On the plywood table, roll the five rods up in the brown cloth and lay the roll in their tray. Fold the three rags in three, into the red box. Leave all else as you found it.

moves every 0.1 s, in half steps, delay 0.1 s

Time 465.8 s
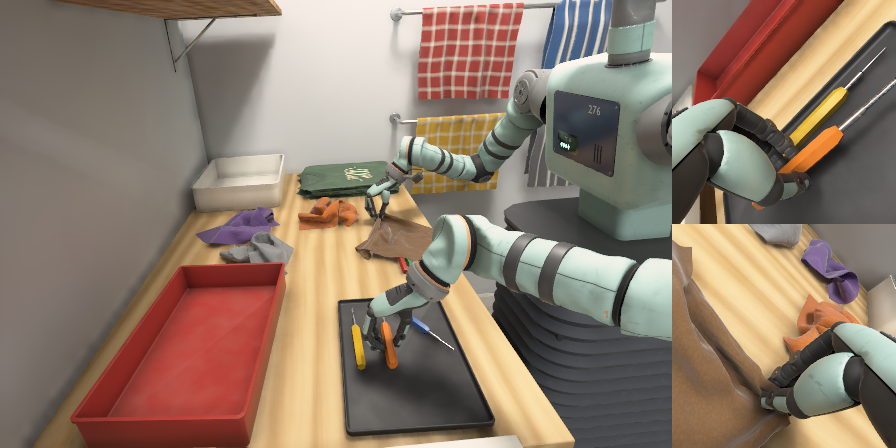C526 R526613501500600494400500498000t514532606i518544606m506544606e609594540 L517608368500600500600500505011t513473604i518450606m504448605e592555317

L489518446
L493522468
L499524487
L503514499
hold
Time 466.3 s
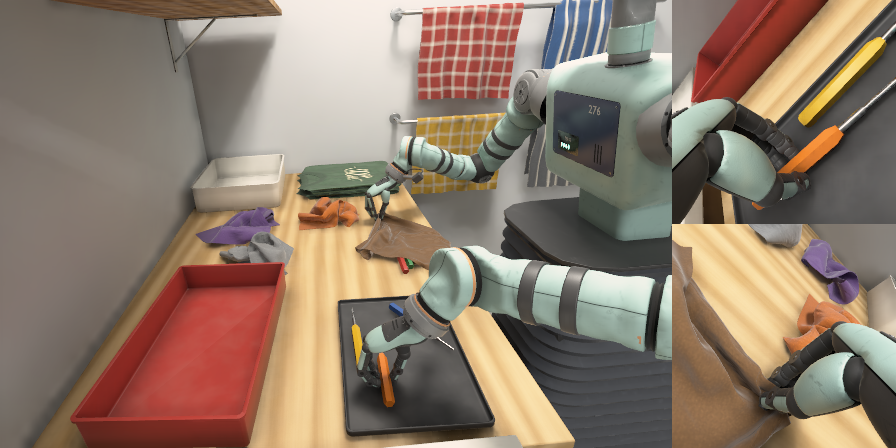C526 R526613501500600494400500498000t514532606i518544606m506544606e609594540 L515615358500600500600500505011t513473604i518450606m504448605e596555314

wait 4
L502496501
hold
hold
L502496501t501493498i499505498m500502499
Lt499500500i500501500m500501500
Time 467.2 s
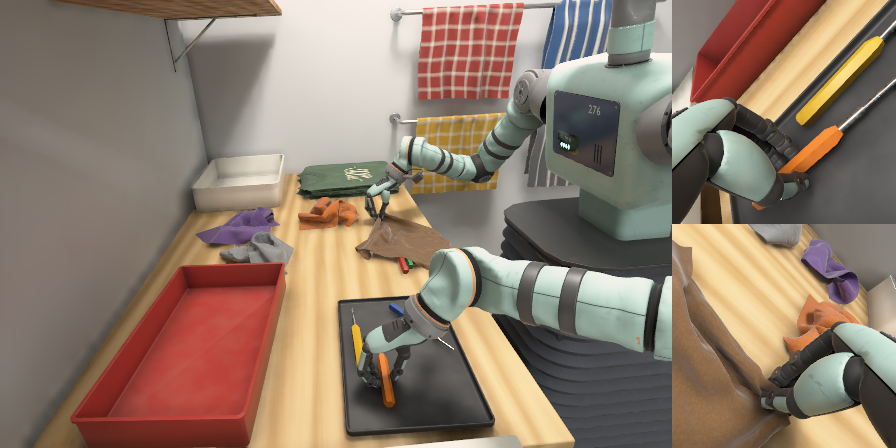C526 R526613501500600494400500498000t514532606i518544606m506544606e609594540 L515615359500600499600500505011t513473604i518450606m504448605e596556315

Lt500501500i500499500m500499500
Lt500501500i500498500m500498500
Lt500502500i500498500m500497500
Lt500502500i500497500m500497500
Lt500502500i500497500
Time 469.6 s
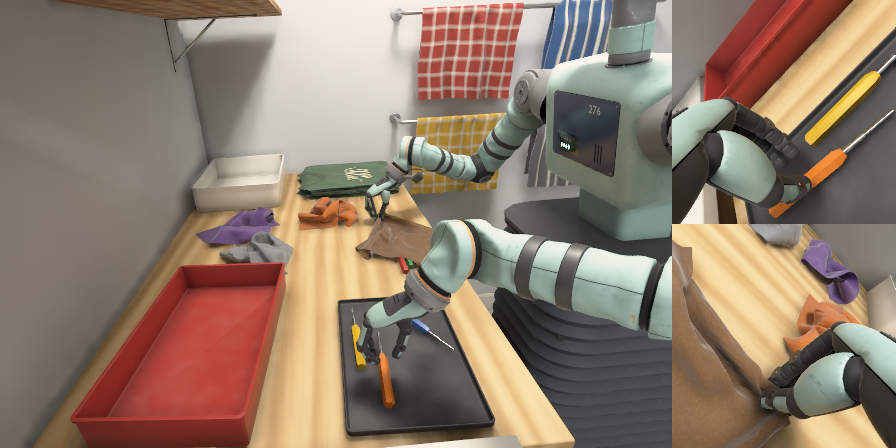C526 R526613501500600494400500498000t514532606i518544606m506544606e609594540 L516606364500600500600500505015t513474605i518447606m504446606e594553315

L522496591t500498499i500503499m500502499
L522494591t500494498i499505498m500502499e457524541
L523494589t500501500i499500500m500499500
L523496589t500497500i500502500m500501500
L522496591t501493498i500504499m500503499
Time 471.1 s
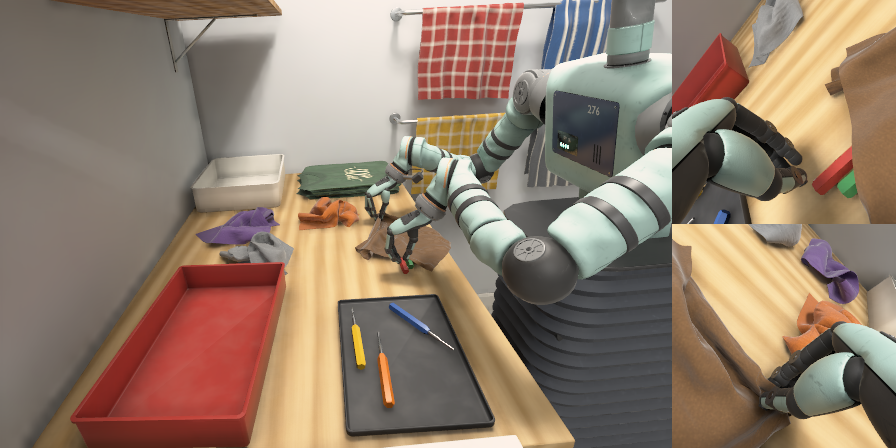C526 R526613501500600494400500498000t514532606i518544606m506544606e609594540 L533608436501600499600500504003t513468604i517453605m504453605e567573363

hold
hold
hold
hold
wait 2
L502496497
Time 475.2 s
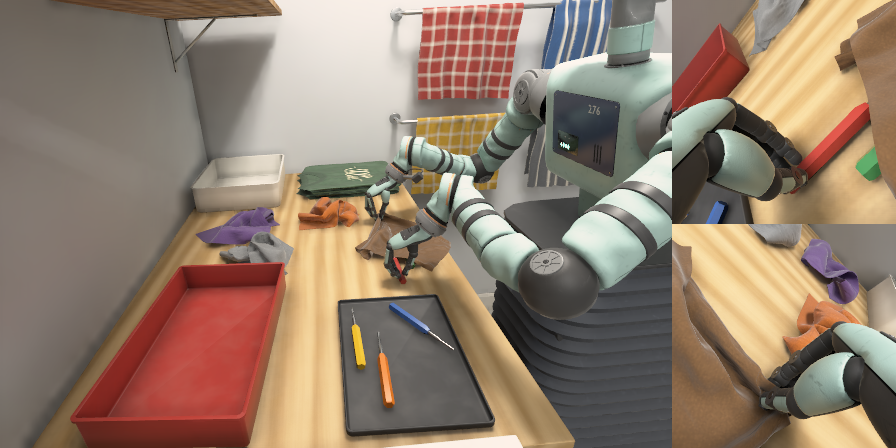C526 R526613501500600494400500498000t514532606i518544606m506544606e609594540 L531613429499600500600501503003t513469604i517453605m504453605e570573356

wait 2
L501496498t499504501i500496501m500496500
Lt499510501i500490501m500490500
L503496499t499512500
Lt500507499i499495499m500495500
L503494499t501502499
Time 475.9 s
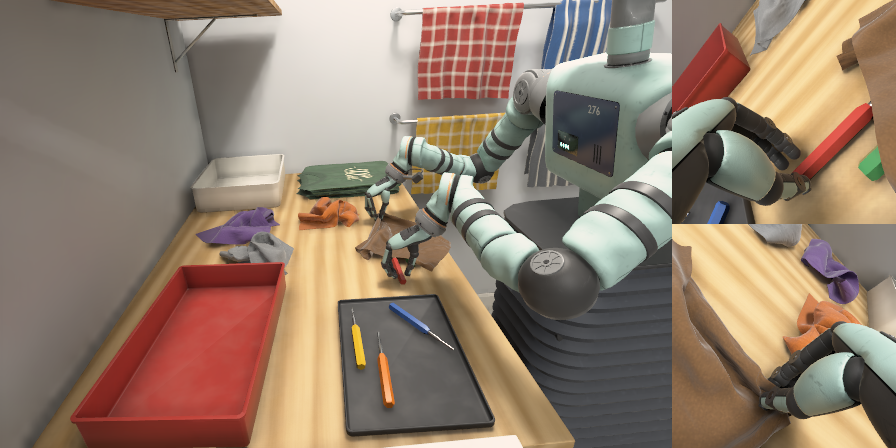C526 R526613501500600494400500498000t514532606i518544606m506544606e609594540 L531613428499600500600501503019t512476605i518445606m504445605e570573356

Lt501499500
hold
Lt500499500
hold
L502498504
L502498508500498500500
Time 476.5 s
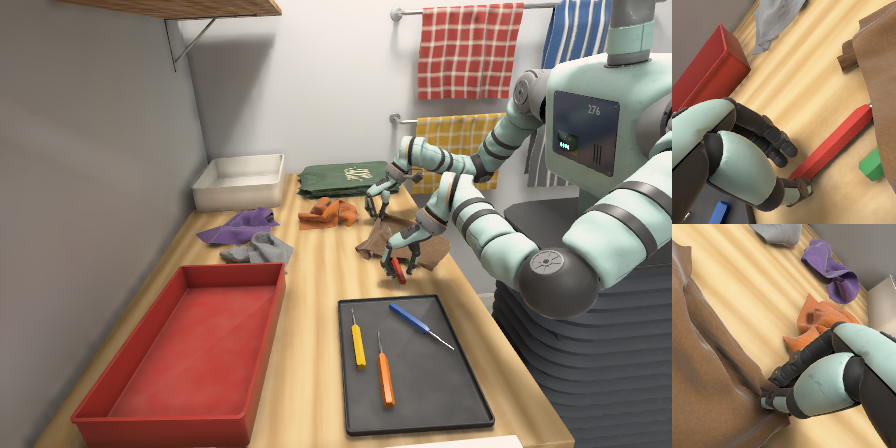C526 R526613501500600494400500498000t514532606i518544606m506544606e609594540 L531613429499600500600501503021t513477604i517444605m504444605e570573356

L500496510
L501496513500498500500
L501498516501498498500
L500498517501498498500
L500498514500496500500
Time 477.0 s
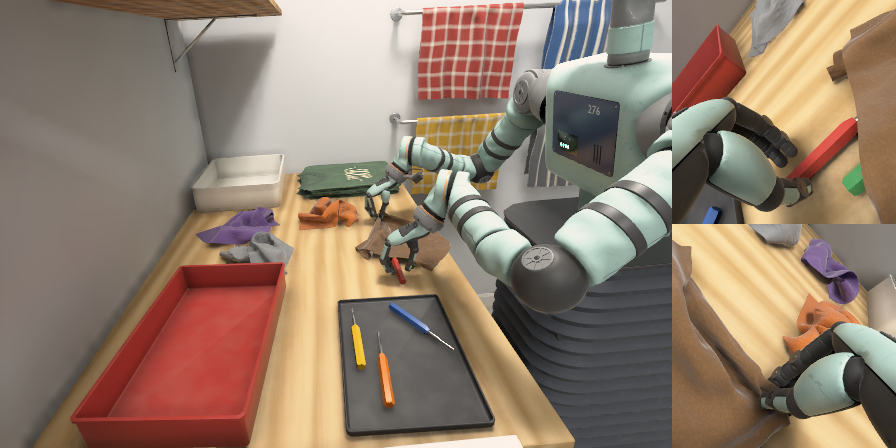C526 R526613501500600494400500498000t514532606i518544606m506544606e609594540 L531613433501600500600499505021t513477604i517444605m504444605e569574360

L501500513
L502506508
L502510504
L503510499
L501506498
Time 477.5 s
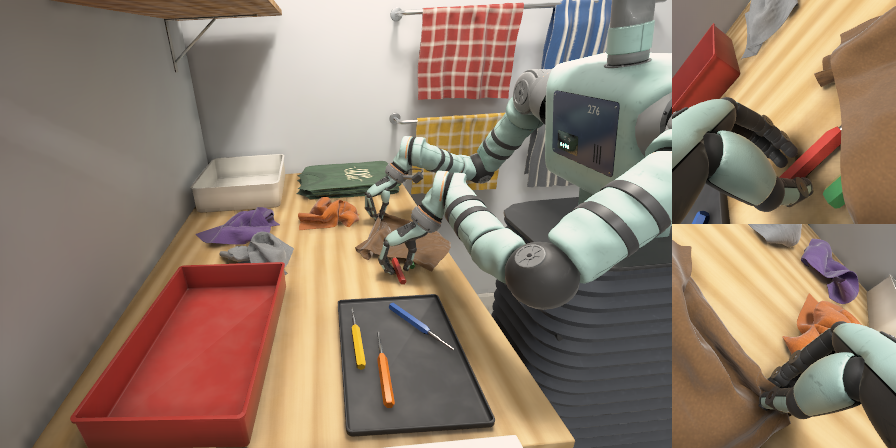C526 R526613501500600494400500498000t514532606i518544606m506544606e609594540 L531615435500600500600500507021t513477604i517444605m504444605e569575363

hold
L501498498
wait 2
Lt500495500i500504500m500505500
hold
Lt500495500m500505500
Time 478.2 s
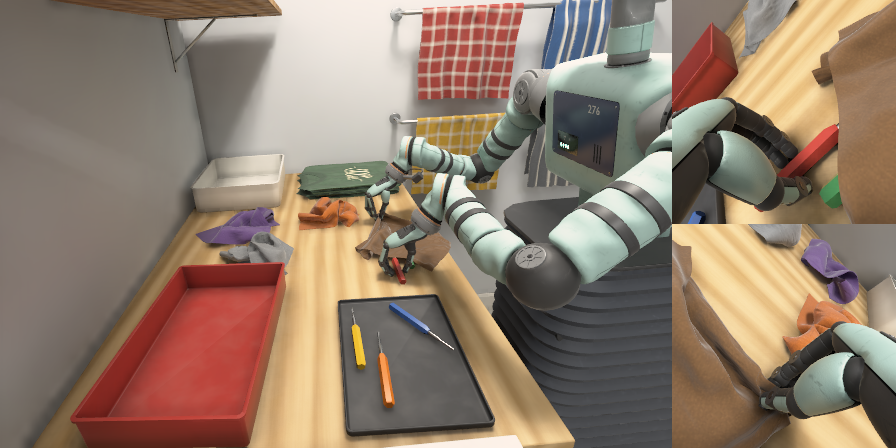C526 R526613501500600494400500498000t514532606i518544606m506544606e609594540 L531616435500600500600500507017t513475605i517446605m504446605e569576363

Li500504500m500505500
Lt500501500m500500499
Lt500498499i500499500m500501499
Lt500492498i500502499m500502499
Lt501487496i500505498m500504499
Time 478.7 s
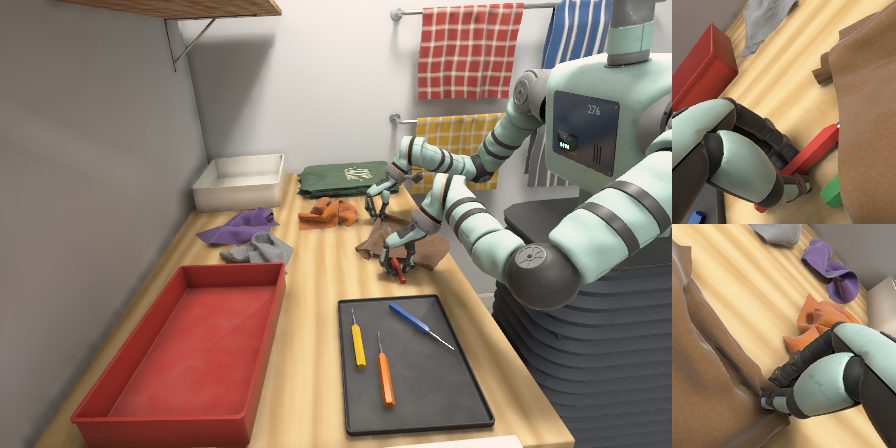C526 R526613501500600494400500498000t514532606i518544606m506544606e609594540 L531616435500600500600500507014t513474605i517448605m503448605e569576363

Lt501485495i500508497m500506498
hold
Lt501487496
hold
hold
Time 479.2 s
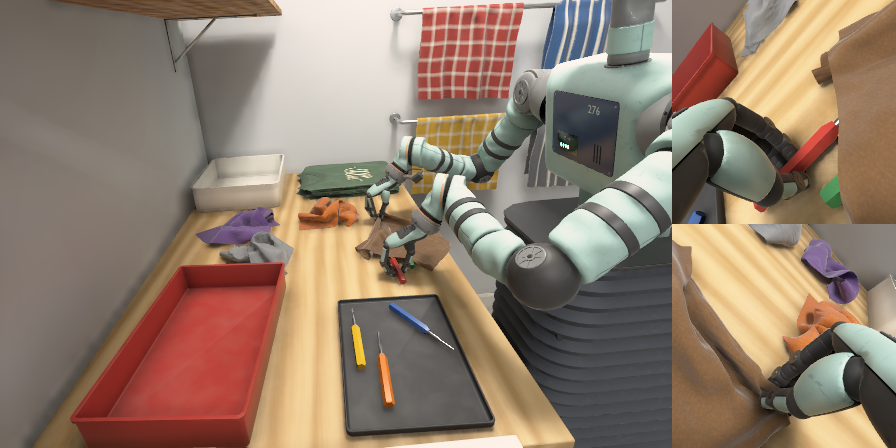C526 R526613501500600494400500498000t514532606i518544606m506544606e609594540 L531616435500600500600500507011t513472604i518448605m503449605e569576363

hold
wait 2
R502496501 L504496491
R502496504 L504494481
R503496507 L504490473
R503496509 L504490469
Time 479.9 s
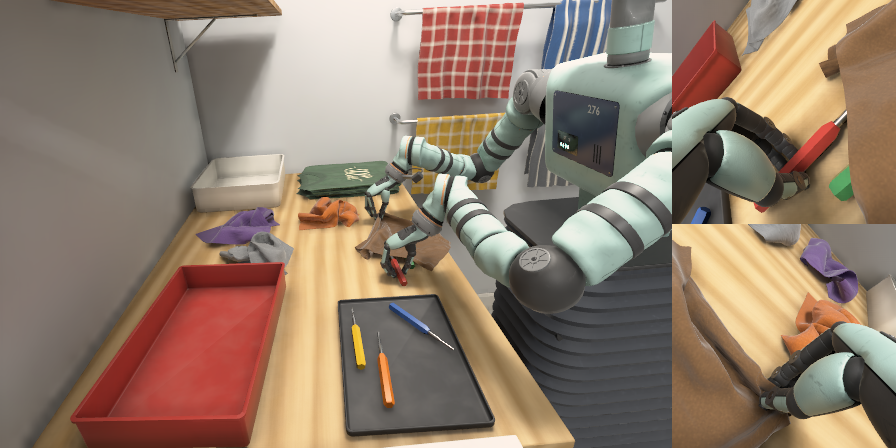C526 R526613502500600494400500498000t514532606i518544606m506544606e609594541 L531615433500600500600500507011t513472604i518448605m503449605e570575361

R503496509 L504490466e503490468
R503496509 L503488463e503488468
R502496511 L504486466e506490470
R502496511501500498500 L504486466e506490470
R502496508 L504484466e506488470
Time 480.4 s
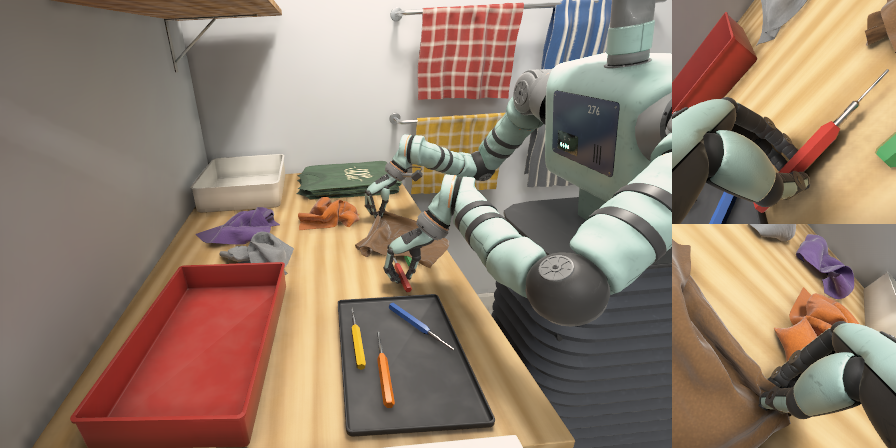C526 R526613505500600494400500498000t514532606i518544606m506544606e611593543 L532613424500600500600500506011t513472604i518448605m503449605e572573353

R502498508 L503484468
R503498509 L503484468
R503496509 L504484469500498500500
R503496507 L504486476
R502498504 L503492482m501507497
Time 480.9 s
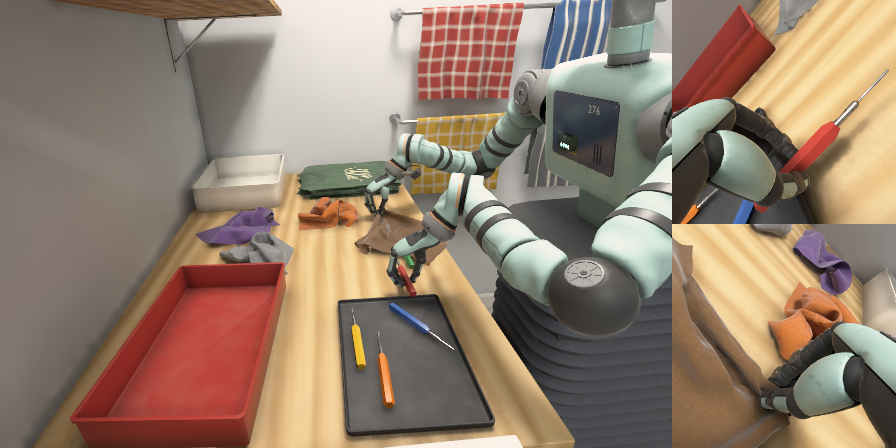C526 R526613508501600494400500498000t514532606i518544606m506544606e612592544 L532609415500600500600500507011t513472604i518448605m503449605e574570344

L502494490
R502496501
hold
hold
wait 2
L499496494500510500500
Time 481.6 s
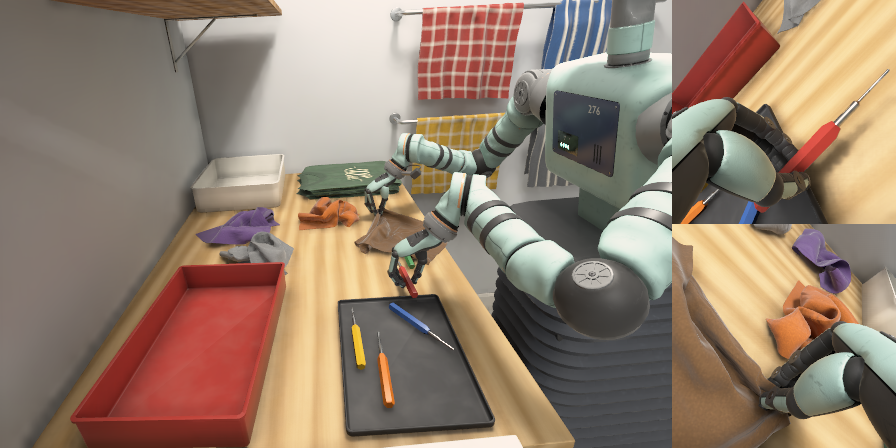C526 R526613508501600495400501498000t514532606i518544606m506544606e612591545 L532608413500600500600500507011t513472604i518449605m504449605e575570342

L496494488500520500500
L495490479500528500500
L493488475502534501500
L494488474502538501500
L494490474500538500500
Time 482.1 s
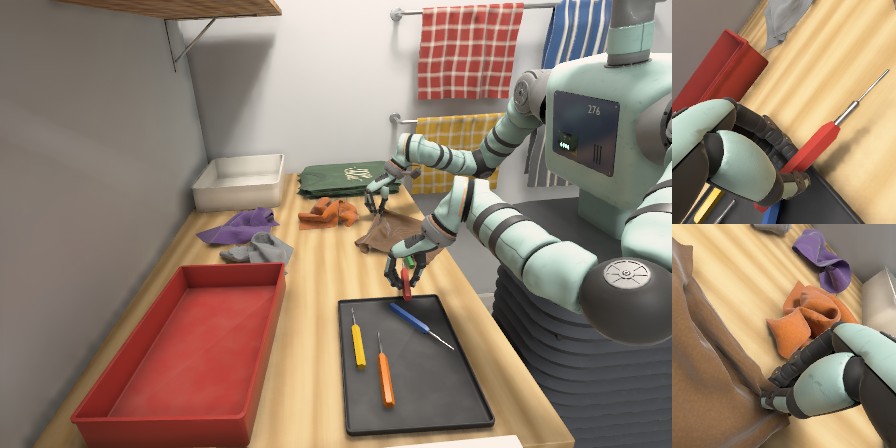C526 R526613508501600495400501498000t514532606i518544606m506544606e612591545 L530607409500600500599500483011t513472604i518449605m504449605e577565335

L493490475500538500500
L493490475500538500500
L493490475500538500500
L493490475502538501500
L493492478502538501500
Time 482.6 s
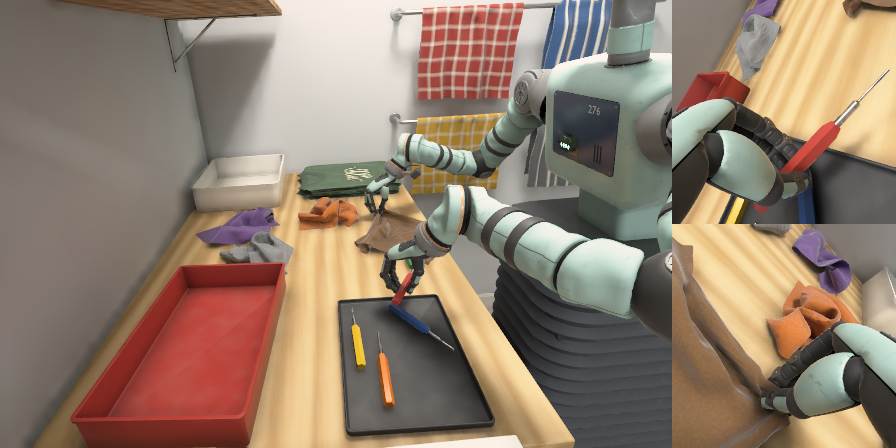C526 R526613508501600495400501498000t514532606i518544606m506544606e612591545 L528605402500600500585500448011t513472604i518449605m504449605e582557325

L495494482500538500500
L497496486500538500500
L498496489500538500500
L497496491500540500500
L498496489498540499500
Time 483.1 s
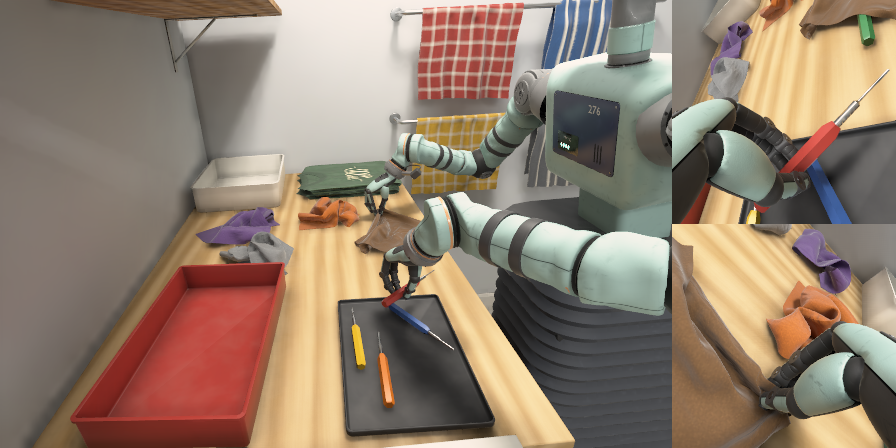C526 R526613508501600495400501498000t514532606i518544606m506544606e612591545 L526604398500600500561500420011t513472604i518449605m504449605e584551321

L500496490500538500500
L498496492500538500500
L498496492500538500500
L498496492500538500500
L498498492500538500500
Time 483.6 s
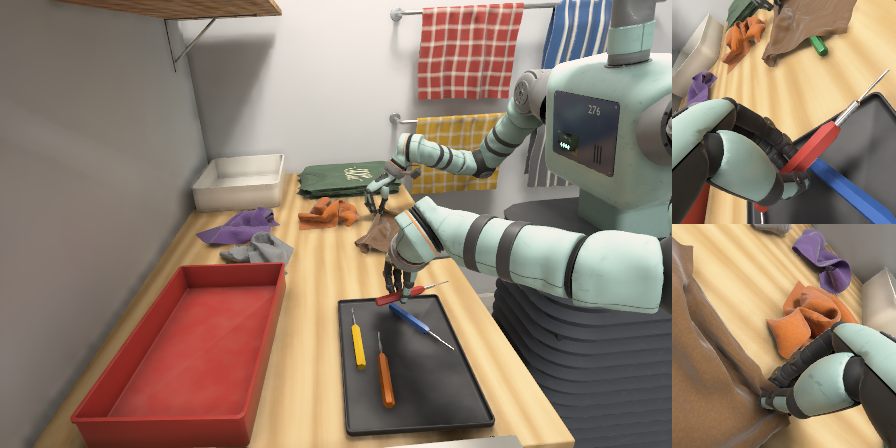C526 R526613508501600495400501498000t514532606i518544606m506544606e612591545 L526604395500600500527500404011t513472604i518449605m504449605e582550322

L498498492500538500500
L498496492500538500500
L497496491499538502500
L497496491499538502500
L498498492498538499500
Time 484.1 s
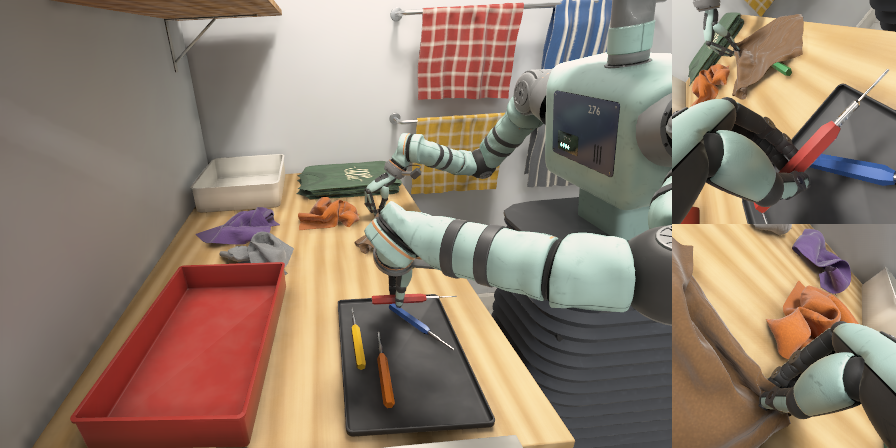C526 R526613508501600495400501498000t514532606i518544606m506544606e612591545 L524604393499600501490501400011t513472604i518449605m504449605e578551326

L500498493498538499500
L498498492499538502500
L500498493500538500500
L500498493498538499500
L498498492497538501500
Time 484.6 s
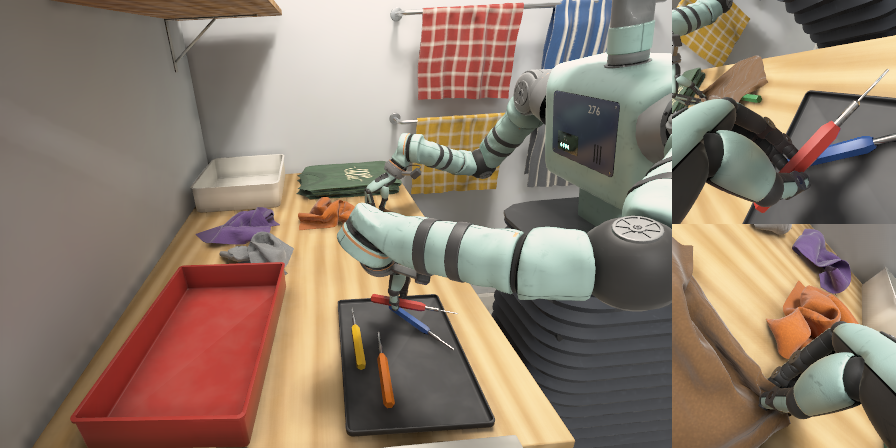C526 R526613508501600495400501498000t514532606i518544606m506544606e612591545 L524604391500600501454501411011t513472604i518449605m504449605e572552333

L499498494499538502500
L499498494500538500500
L500498493500538500500
L498500492500538500500
L498502489497538501500
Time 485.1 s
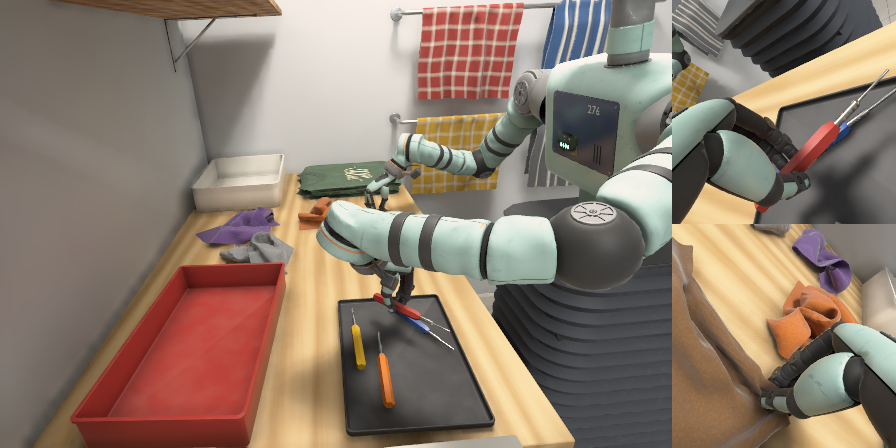C526 R526613508501600495400501498000t514532606i518544606m506544606e612591545 L523605389500600501425500434011t513472604i518449605m504449605e567551340

L498504489497538501500
L498504489500538500500
L498504489500536500500
L498506492499538502500
L499508494499538502500
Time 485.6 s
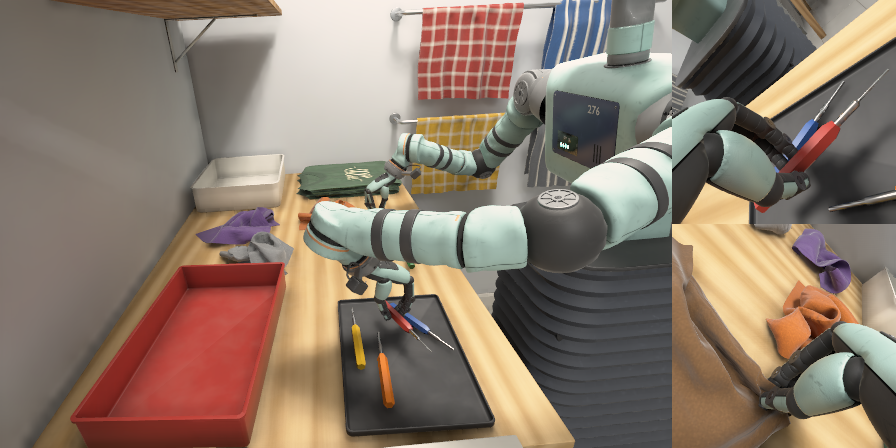C526 R526613508501600495400501498000t514532606i518544606m506544606e612591545 L522607386500600501406500465011t513472604i518449605m504449605e562550348

L499508494499536502500
L500514493500532500500
L500522493498526499500
L501526496499514502500
L501524498499504502500
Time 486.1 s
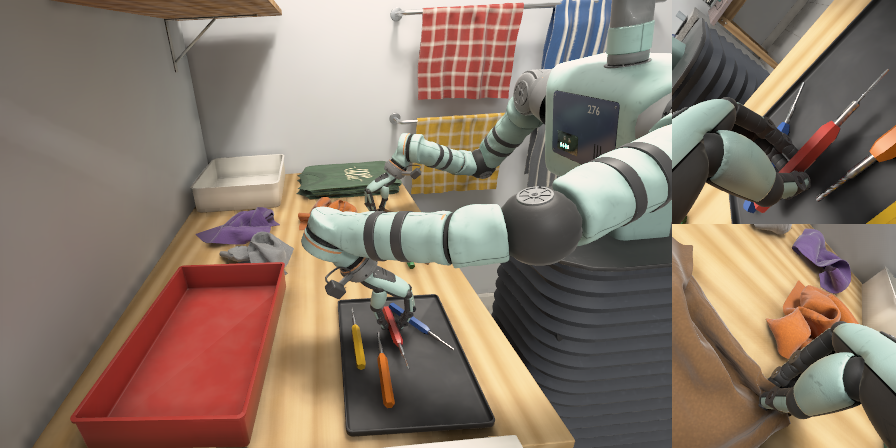C526 R526613508501600495400501498000t514532606i518544606m506544606e612591545 L521612384500600500400501495011t513472604i518449605m504449605e560552355

L503514499
hold
Lt501488496i499506498m500508496
hold
Lt500491498i500505499m500506498
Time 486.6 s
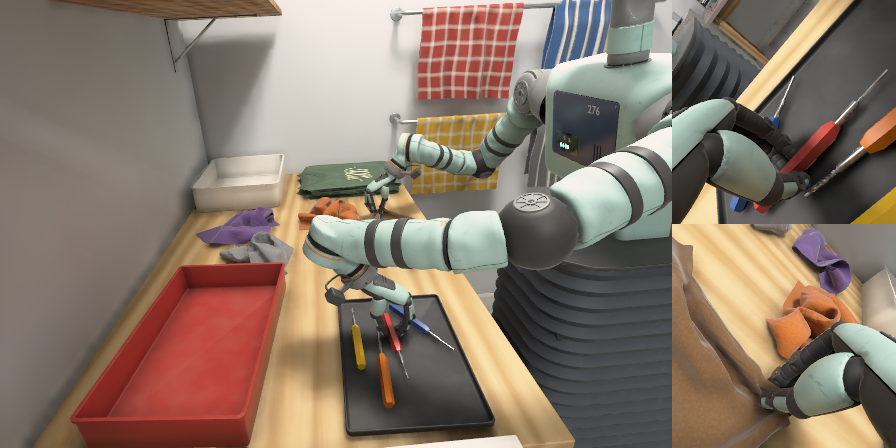C526 R526613508501600495400501498000t514532606i518544606m506544606e612591545 L521615384500600500400500495011t514472604i517449605m504450605e560554356

Lt500497500i500502500m500501500
Lt499500500i501500500m500499500
Lt500501500i500499500m500498500
Lt500501500i500498500m500498500
Lt500502500i500497500m500497500
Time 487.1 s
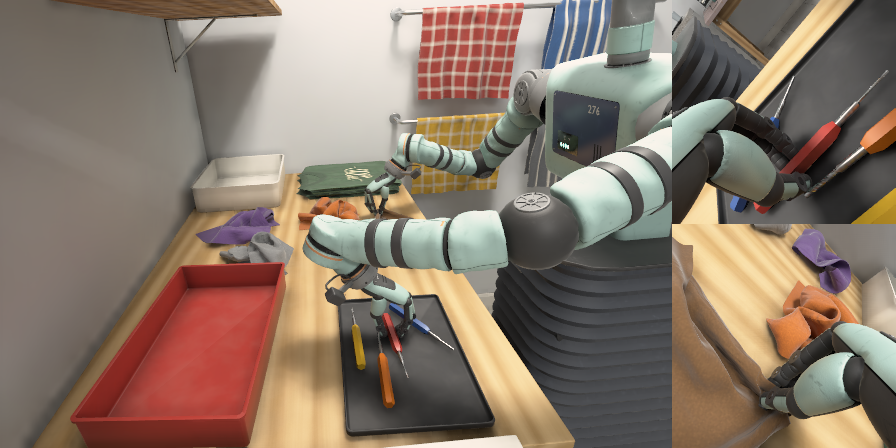C526 R526613508501600495400501498000t514532606i518544606m506544606e612591545 L521615384500600500400500495014t514474605i518447605m504448605e560554356

hold
Lt500503499
Li500501500
Lm500499500
Lt499501500i500501500
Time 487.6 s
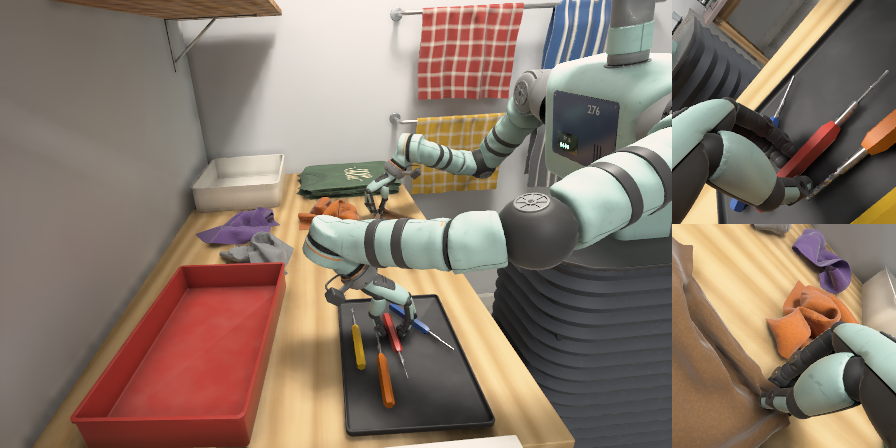C526 R526613508501600495400501498000t514532606i518544606m506544606e612591545 L521615384500600500400500495019t513477604i518445605m504445605e560554356

Li500499500
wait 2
L504476498i500499500
L504458501502498501500
L506460509502488501500
L510468517501478498500
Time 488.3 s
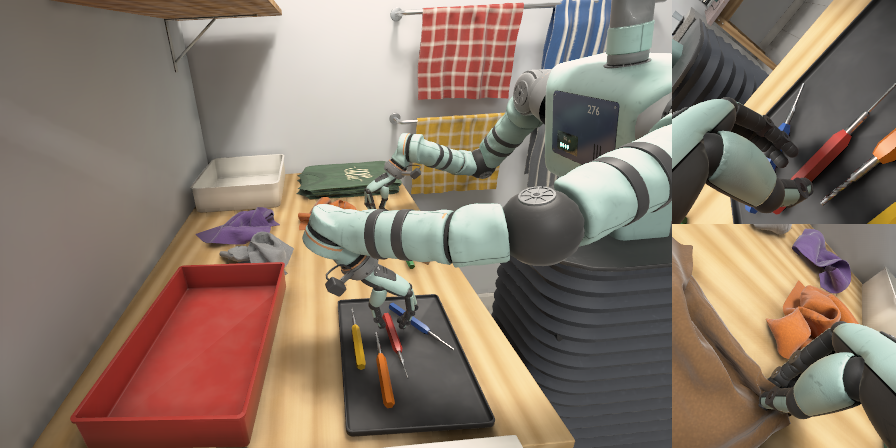C526 R526613508501600495400501498000t514532606i518544606m506544606e612591545 L521610385499600500400499493021t513478604i518444605m504444605e560552354

L509478518501470498500
L507488517500464500500
L507492517500460500500
L508494520501462498500
L508494520503462499500
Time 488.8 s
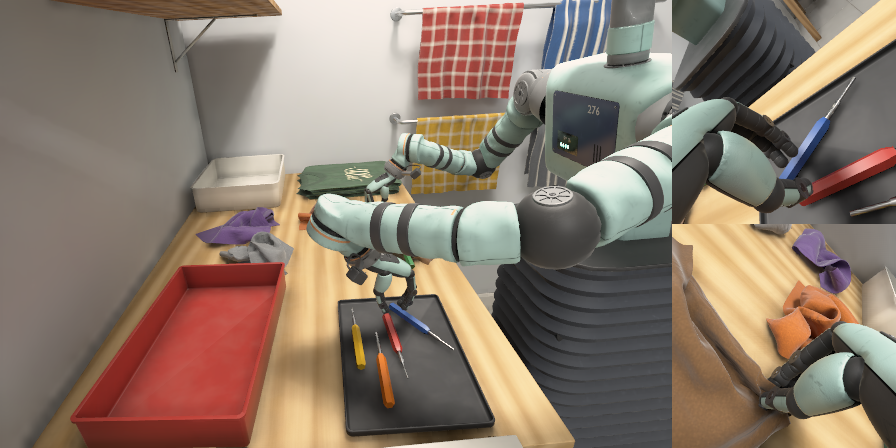C526 R526613508501600495400501498000t514532606i518544606m506544606e612591545 L523606390500600500408500462021t513478604i518444605m504444605e562550349

L508494523502462501500
L508494523500462500500
L510496521500462500500e511500481
L508494523502462501500
L510494521503462499500
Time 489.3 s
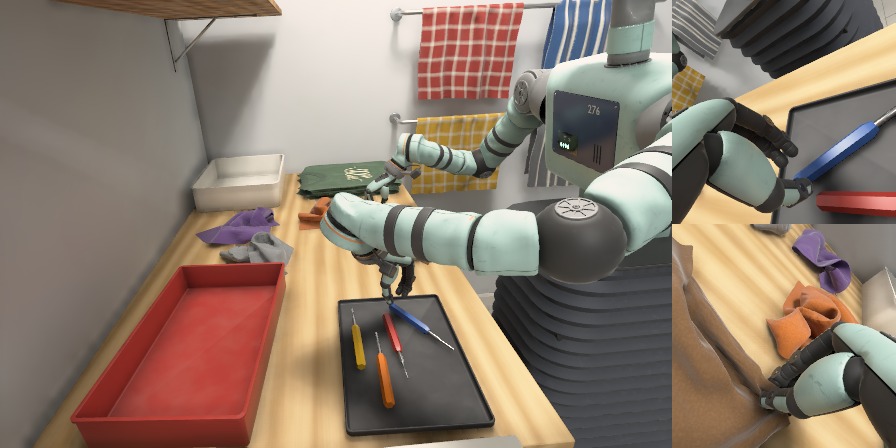C526 R526613508501600495400501498000t514532606i518544606m506544606e612591545 L524605397500600500428499431021t513478604i518444605m504444605e565551344

L510496521501462498500
L507494522500462500500
L508494523502462501500
L508494523502462501500
L508494523503464499500
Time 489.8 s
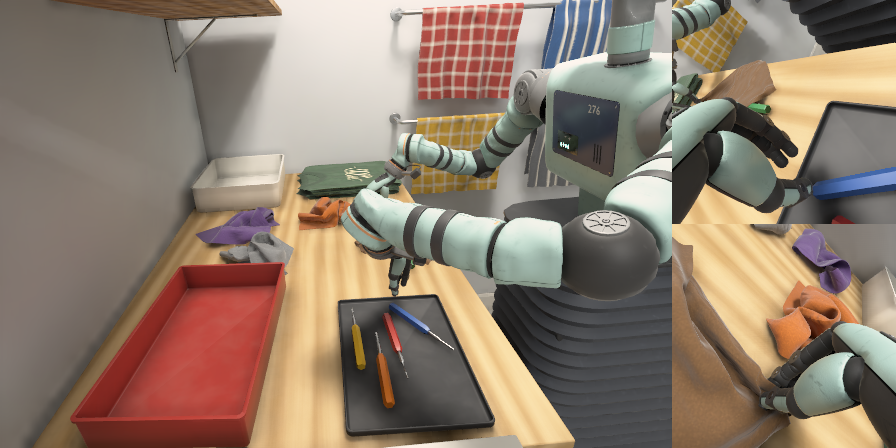C526 R526613508501600495400501498000t514532606i518544606m506544606e612591544 L526604403500600500458500409021t513478604i518444605m504444605e569553338

L510494521502464501500
L508494523500462500500
L508494523500462500500
L510496521502462501500
L510496521502462501500
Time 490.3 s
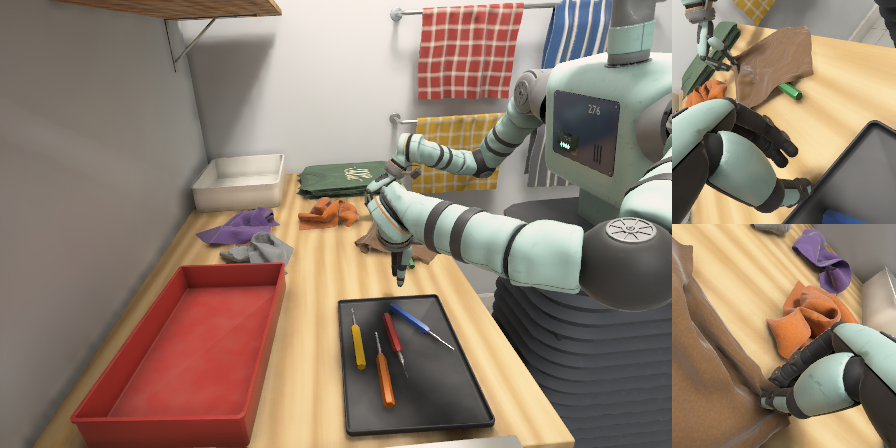C526 R526613508501600495400501498000t514532606i518544606m506544606e612591544 L528603410500600500494500400021t513478604i518444605m504444605e572553333

L508496523500462500500
L508496523500464500500
L509498526502464501500
L511500527503462499500
L512500525501462498500
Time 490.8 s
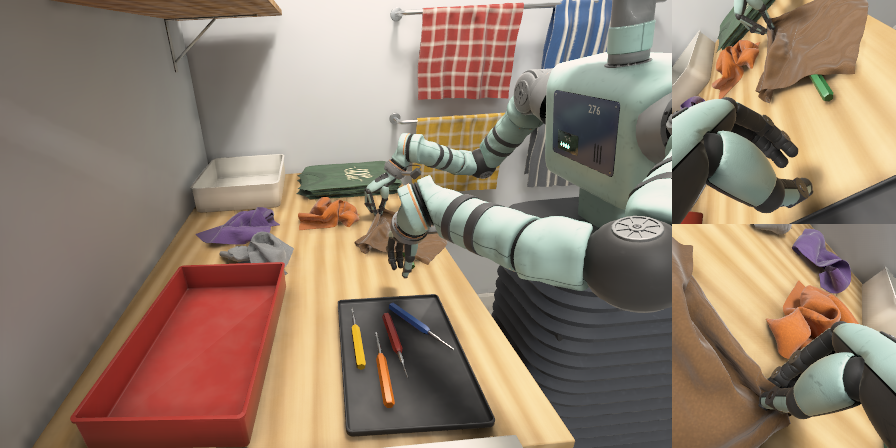C526 R526613508501600495400501498000t514532606i518544606m506544606e612591544 L530603417500600500530500405021t513478604i518444605m504444605e573552332

L512500525500462500500
L511500527500462500500
L511502527500462500500
L511502527500462500500
L512502525500462500500
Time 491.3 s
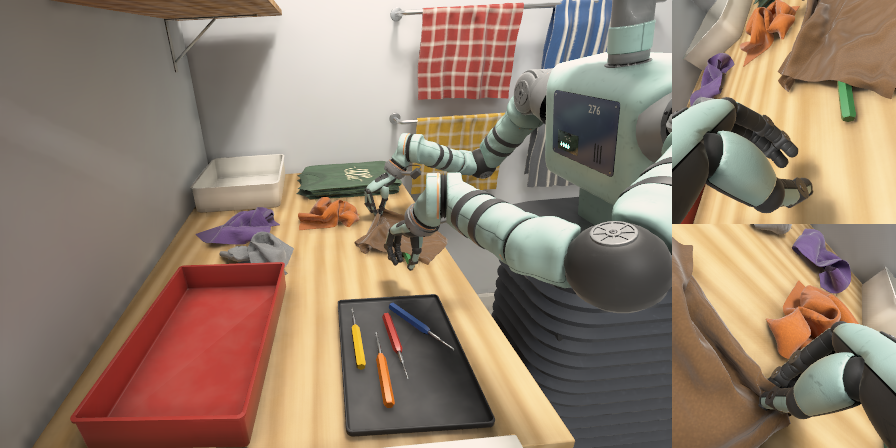C526 R526613508501600495400501498000t514532606i518544606m506544606e612591544 L532604424500600500562500422021t513478604i518444605m504444605e571555336

L512502525502460501500
L511500527501460503500
L511502527499462502500
L511502527500462500500
L513502526500462500500
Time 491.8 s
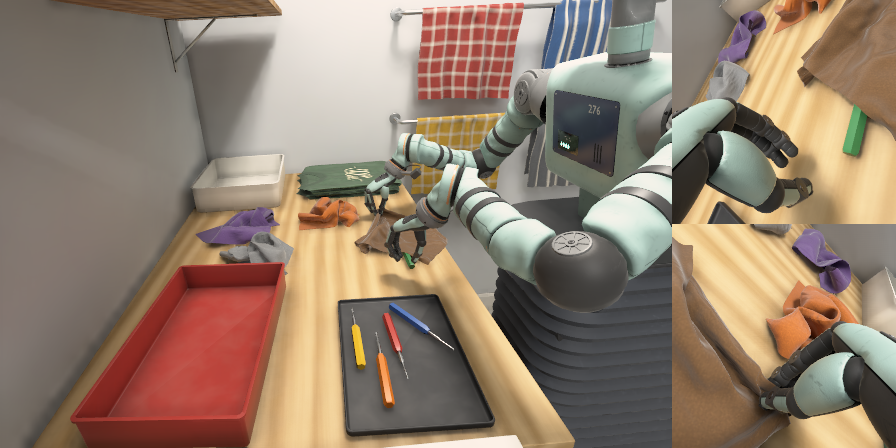C526 R526613508501600495400501498000t514532606i518544606m506544606e612591544 L535606432500600500587500450021t513478604i518444605m504444605e569562345

L513502526500462500500
L512502525500462500500
L511502527500462500500
L511502527500462500500
L510502524499464502500e495516557
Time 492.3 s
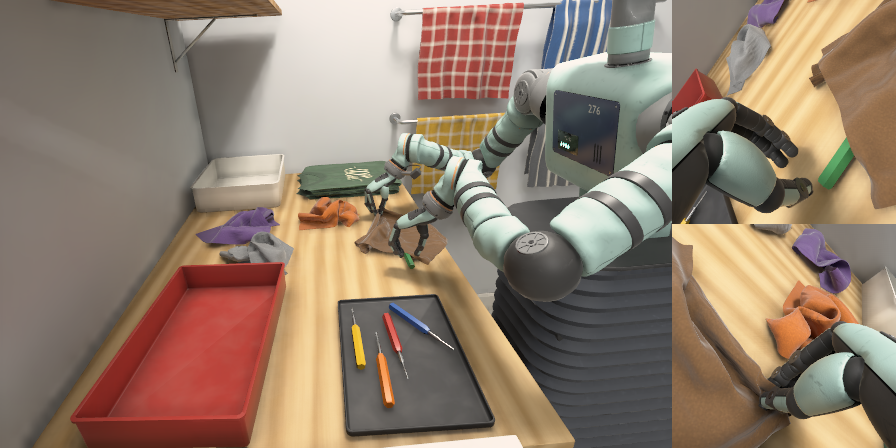C526 R526613508501600495400501498000t514532606i518544606m506544606e612591544 L537607439500600501599500485021t513478604i518444605m504444605e566569359

L509500518499472502500
L506498512500480500500
L504498505500490500500
L504496501
hold
